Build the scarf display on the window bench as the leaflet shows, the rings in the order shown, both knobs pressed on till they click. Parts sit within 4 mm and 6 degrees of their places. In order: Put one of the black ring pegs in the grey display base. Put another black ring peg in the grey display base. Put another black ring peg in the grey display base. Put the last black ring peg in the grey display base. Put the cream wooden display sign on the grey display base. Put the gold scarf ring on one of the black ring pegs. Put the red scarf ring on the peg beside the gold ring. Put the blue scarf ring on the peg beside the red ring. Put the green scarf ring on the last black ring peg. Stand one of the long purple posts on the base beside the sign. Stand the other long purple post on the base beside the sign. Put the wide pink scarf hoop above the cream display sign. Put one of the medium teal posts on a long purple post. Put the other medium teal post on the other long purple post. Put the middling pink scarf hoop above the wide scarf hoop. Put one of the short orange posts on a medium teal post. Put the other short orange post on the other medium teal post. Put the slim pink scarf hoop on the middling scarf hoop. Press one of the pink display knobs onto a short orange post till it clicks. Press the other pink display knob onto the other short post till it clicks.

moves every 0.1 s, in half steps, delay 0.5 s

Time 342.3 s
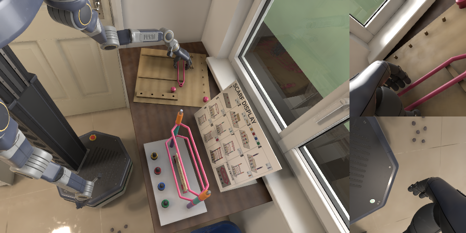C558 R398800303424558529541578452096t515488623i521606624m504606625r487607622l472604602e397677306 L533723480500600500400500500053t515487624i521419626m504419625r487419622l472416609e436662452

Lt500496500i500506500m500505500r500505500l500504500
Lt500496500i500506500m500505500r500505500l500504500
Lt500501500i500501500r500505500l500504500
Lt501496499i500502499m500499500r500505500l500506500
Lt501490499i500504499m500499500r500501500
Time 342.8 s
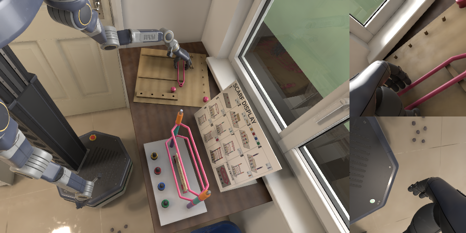C558 R398800303424558529541578452096t515488623i521606624m504606625r487607622l472604602e397677306 L533724480500600500400500500044t515482624i521423626m504423625r487423622l472420609e436662452

Lt501486498i500506499m500501499r500501500
Lt500487498
L498496499i500508499m500503500l500502500
L498490499t499488498m500503500
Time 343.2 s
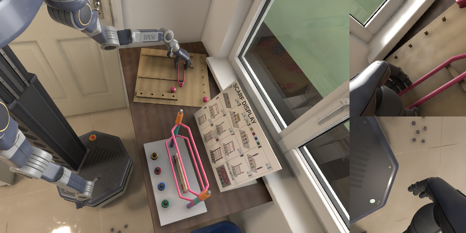C558 R398800303424558529541578452096t515488623i521606624m504606625r487607622l472604602e397677306 L533723480500600500400500500041t515483625i521427626m504427625r487427622l472424609e436662452

L498484499r501503499
L496478499
L497476497
L499484498
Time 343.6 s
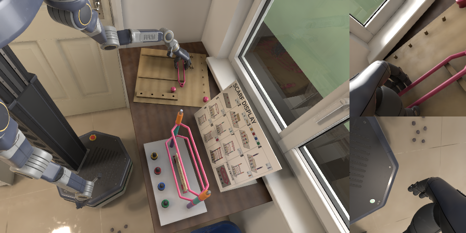C558 R398800303424558529541578452096t515488623i521606624m504606625r487607622l472604602e397677306 L533723480500600500400500500040t516481624i521426626m504426625r487427622l472429610e436662452

hold
hold
hold
L498468493
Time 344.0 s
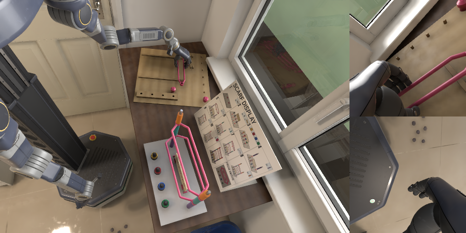C558 R398800303424558529541578452096t515488623i521606624m504606625r487607622l472604602e397677306 L533720480500600500400500500039t515481624i521427626m504426625r488428622l472430610e436661453

L498438483e487496509
L497424464500498500500e484498506
L495420443498496499500e486504498
L495424426498496499500
L498432418499496502500r500502500
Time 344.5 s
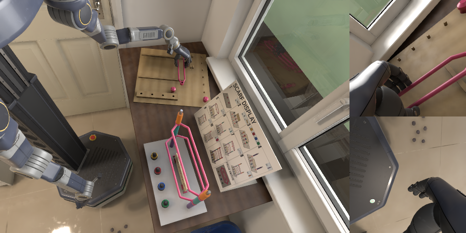C558 R398800303424558529541578452096t515488623i521606624m504606625r487607622l472604602e397677306 L533719480500600500400500500039t515481624i521427626m504426625r488428622l472430610e435661453

L499438415
L496444410500498500500
L496448408500496500500e513504491
L496448408e521498498
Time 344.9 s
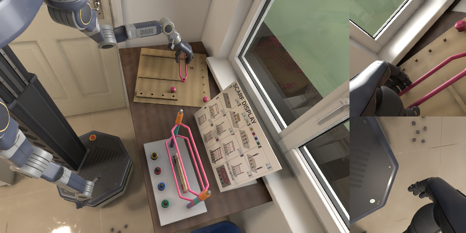C558 R398800303424558528541578452096t515488623i521606624m504606625r487607622l472604602e397677307 L532704472501600500400501499039t515481624i521427626m504426625r488428622l472430610e432662453

L497450406499498502500e530496498
L495452405498496501500e536494496
Re499500504 L495452405498496499500e544492498
L497452406500496500500
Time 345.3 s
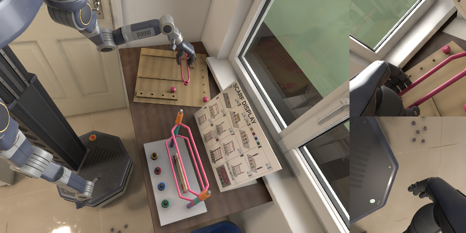C558 R398800303424558529541578452096t515488623i521606624m504606625r487607622l472604602e397677307 L532690453500600500400500496039t515481624i521427626m504426625r488427622l472430610e433664450

L496452408500496500500
L496450408500496500500
L497450406499496502500
L497452406499496502500e582464481
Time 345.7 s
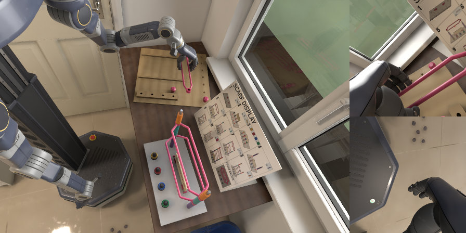C558 R398800303424558529541578452096t515488623i521606624m504606625r487607622l472604602e397677306 L532679432500600499400500493039t515481624i521427626m504426625r488427622l472430610e439663449

Re501500498 L497452406500496500500e582462473
L496452408500496500500e581462460
L494452407500496500500e580460449
L496450408500496500500e575456440
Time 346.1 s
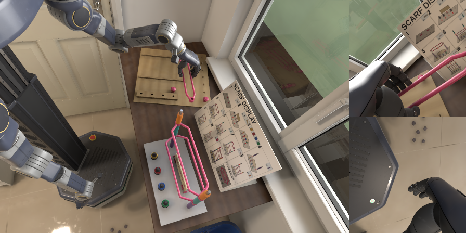C558 R398800303424558529541578452096t515488623i521606624m504606625r487607622l472604602e397677307 L531668411500600499401500489039t515481624i521427626m504426625r488427622l472430610e452660447

Re501500498 L496452408e569454432
L497452406498496499500e560454423
L497452406498496499500e555450422
Re500500500 L496452408500496500500e552432431
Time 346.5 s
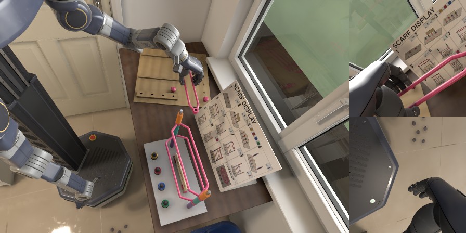C558 R398800303424558529541578452096t515488623i521606624m504606625r487607622l472604602e397677306 L531658390500600499401500486039t515481624i521427626m504426625r488427622l472430610e470652441

L494452409500496500500e548416439
L496452408e538414436
Re499500496 L496452408498498499500e525424426
L497454406498496499500e513438416
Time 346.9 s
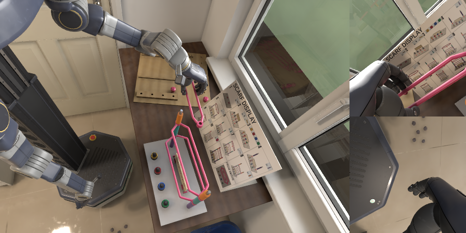C558 R398800303424558529541578452096t515488623i521606624m504606625r487607622l472604602e397677307 L531647369500600499401500483039t515481624i521427626m504426625r488427622l472430610e486642426

L495462403e500450409
L495474403498496499500e490458408
L496498408
L497524420501498498500
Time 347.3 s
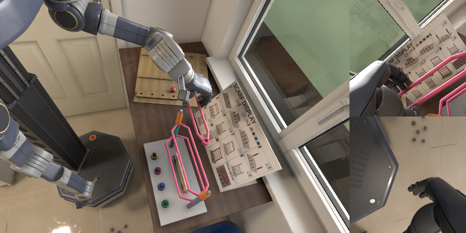C558 R398800303424558529541578452096t515488623i521606624m504606625r487607622l472604602e397677307 L530636348500600499402499480039t515481624i521427626m504426625r488427622l472430610e496625410

L498544454501498498500
L497550487
L499532502
L498508506
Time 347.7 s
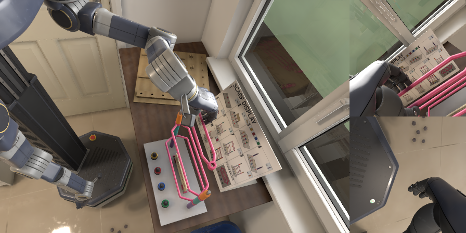C558 R398800303424558529541578452096t515488623i521606624m504606625r487607622l472604602e397677306 L530628323499600498403499477039t515481624i521427626m504426625r488427622l472430610e496611386

L497498503498500499500
hold
hold
hold
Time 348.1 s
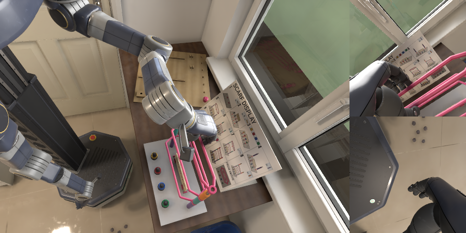C558 R398800303424558529541578452096t515488623i521606624m504606625r487607622l472604602e397677306 L530637314500600499403499476039t515481624i521427626m504426625r488427622l472430610e493614381

L498500506
hold
hold
hold
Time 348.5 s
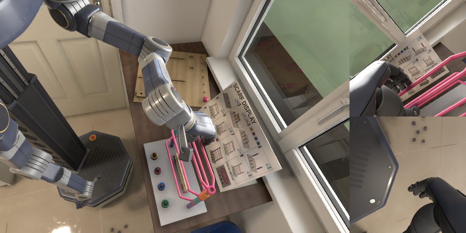C558 R398800303424558529541578452096t515488623i521606624m504606625r487607622l472604602e397677306 L530638314500600498403499476039t515481624i521427626m504426625r488427622l472430610e493615381

L499510502502498501500
L499520502504498501500
L499516502t498488498m501503499r500503499
L499508502
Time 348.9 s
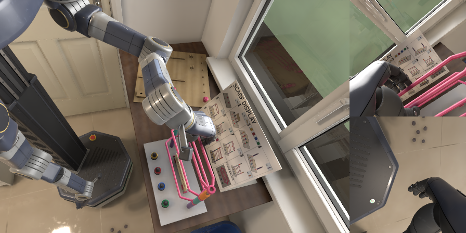C558 R398800303424558529541578452096t515488623i521606624m504606625r487607622l472604602e397677306 L530638315500600498403499476039t515481624i521427626m504426625r488427622l472430610e494616382

L499504502
L499502502
L498500499
L496500499
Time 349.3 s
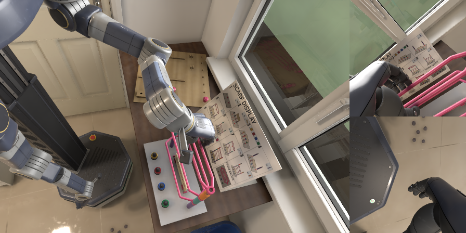C558 R398800303424558529541578452096t515488623i521606624m504606625r487607622l472604602e397677306 L530641315499600500403499475039t515481624i521427626m504426625r488427622l472430610e493617381

L496500501t500488498m500502499r500502499
L495502503
L496502505
L498500506
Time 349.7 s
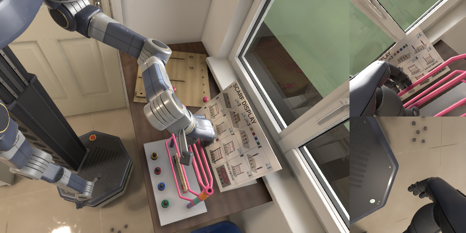C558 R398800303424558529541578452096t515488623i521606624m504606625r487607622l472604602e397677306 L530642315499600500403499475039t514481624i521427626m504426625r487427622l472430610e493617381

L499504504
L500508500
L500506500t501488498i500507499r500501500
hold
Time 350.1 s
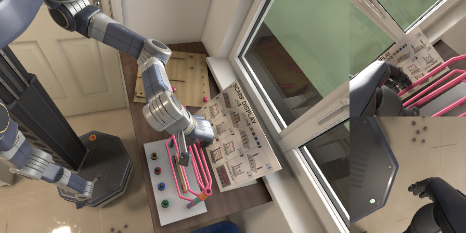C558 R398800303424558529541578452096t515488623i521606624m504606625r487607622l472604602e397677306 L530643315499600500403499475039t514481624i521427626m504426625r487427621l472430610e493618381

hold
hold
L498492501
L498484501e504486499
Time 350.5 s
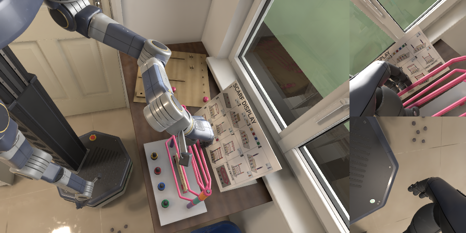C558 R398800303424558529541578452096t515488623i521606624m504606625r487607622l472604602e397677306 L530644315499600500403499475040t514481624i521427626m504426625r487427621l472430610e493619382

L498482501
L497484503
hold
L498496501
hold
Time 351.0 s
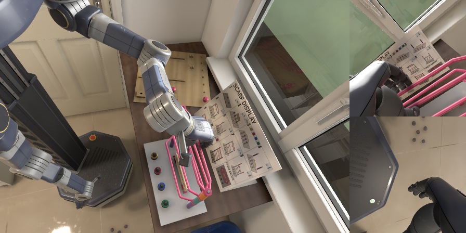C558 R398800303424558529541578452096t515488623i521606624m504606625r487607622l472604602e397677306 L530644315499600500403499475040t515481624i521427626m504426625r487427621l472430610e493618382

hold
L499498502497498497500
L499500502495496496500
L499502504
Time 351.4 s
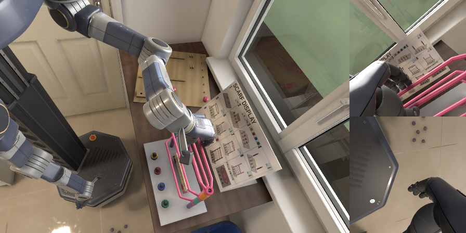C558 R398800303424558529541578452096t515488623i521606624m504606625r487607622l472604602e397677307 L530641315499600500403499475040t514481624i521427626m504426625r487427621l472430610e493616381

L499504504t502488498
L499504502
L501502502
L500502500
L496502499
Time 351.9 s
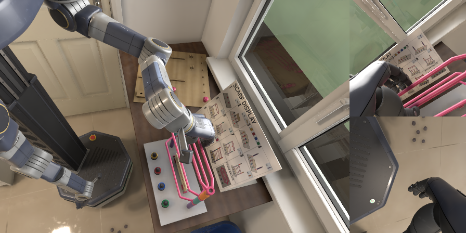C558 R398800303424558529541578452096t515488623i521606624m504606625r487607622l472604602e397677307 L530641315501600498404500473040t515481624i521427626m504426625r487427621l472430610e493617382

L494500500
L493500504
L496500505
L500502506
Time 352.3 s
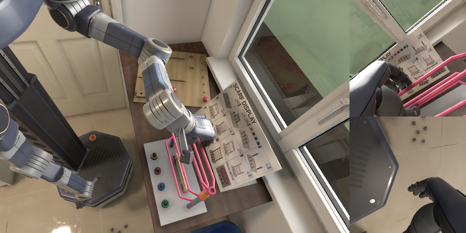C558 R398800303424558529541578452096t515488623i521606624m504606625r487607622l472604602e397677307 L531642315501600497404500473040t516481624i521427626m504426625r487427621l472430610e493617382

L501506504
L500508500
L498504499
hold
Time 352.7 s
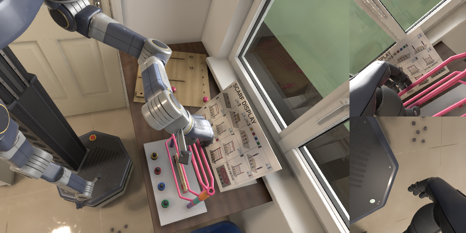C558 R398800303424558529541578452096t515488623i521606624m504606625r487607622l472604602e397677307 L530642315501600497404500473040t516481624i521427626m504426625r487427621l472430610e493618382

hold
Lt500488498
L498500501
L498506501
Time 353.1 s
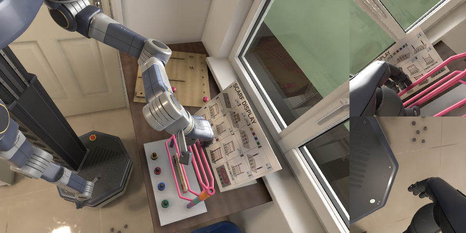C558 R398800303424558529541578452096t515488623i521606624m504606625r487607622l472604602e397677307 L530644315501600497404500473040t516481624i521427626m504426625r487427621l472430610e493619383

L498510501
L499512504
L499512504
L498510501
L498506501
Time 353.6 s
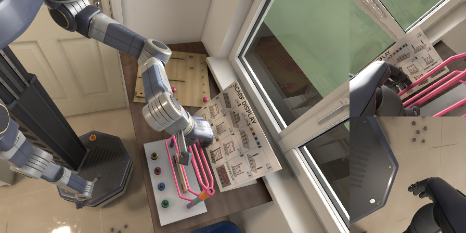C558 R398800303424558529541578452096t515488623i521606624m504606625r487607622l472604602e397677307 L530644315501600497404500473040t515481624i521427626m504426625r487427621l472430610e493619382

hold
hold
L499502502t500494499i500504499m500501500
Lt499500500i500501500m500501500r500501500
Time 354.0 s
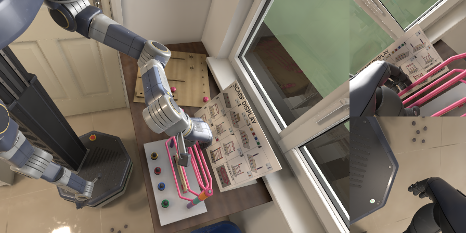C558 R398800303424558529541578452096t515488623i521606624m504606625r487607622l472604602e397677307 L530647315501600498404500473040t515481624i521427626m504426625r487427621l472430610e493621383

Lt500501500i500498500m500498500r500498500l500498500
Lt500502500i500497500m500497500r500497500l500497500
Lt500503500i500496500m500495500r500495500l500495500
Lt500505500i500493500m500494500r500494500l500490500
Li500495500m500496500r500495500l501491500
Lt500502500l500493500
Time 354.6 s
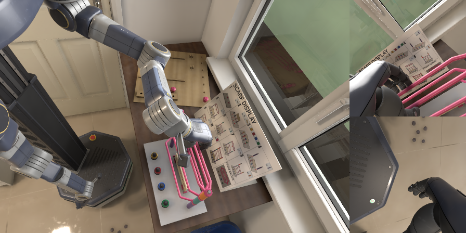C558 R398800303424558529541578452096t515488623i521606624m504606625r487607622l472604602e397677307 L530648315501600497404500473042t515483625i521426626m504426625r487427621l472430610e493621383

hold
hold
L497482503t500494500i500505500m500505500r500505500l500503500
L498454506
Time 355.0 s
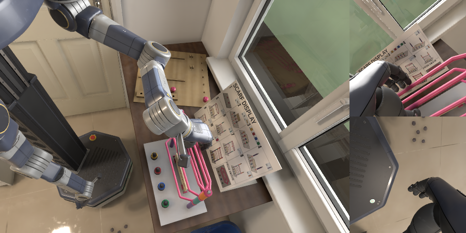C558 R398800303424558529541578452096t515488623i521606624m504606625r487607622l472604602e397677307 L530648315501600498404500473051t515486624i521420626m504420625r487421621l472422610e493621383

L506442524500502500500t500494500i500506500m500505500r500505500e513468514
L518448557500506500500i500502499m499500500l500504499
L529468585500506500500t501493499i500504499m500501500
L533496600500506500500t500499500i500502500l500502500
L532518602500506500500t500496499i500503500m500502500e507528595
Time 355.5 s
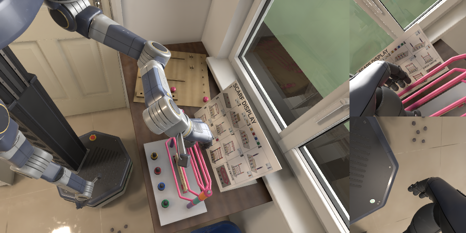C558 R398800303424558529541578452096t515488623i521606624m504606625r487607622l472604602e397677307 L530645315501600497404500473048t515485625i521421626m504422625r487422621l472419610e493619383

L531528600502508501500t500503500i500499500e499530595
L532532596502508501500e490532590
Re500500500 L532536596500506500500e482534586
L530538595500506500500e477534585
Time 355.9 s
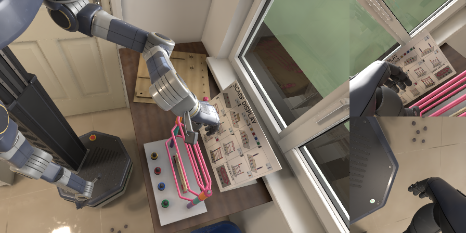C558 R398800303424558529541578452096t515488623i521606624m504606625r487607622l472604602e397677307 L535636329501600497403500477038t515478624i521427625m504424625r487425621l472424609e497619397

L530538595500508500500
L532538596500508500500
L532538594502508501500
L530538593502508501500e462522562
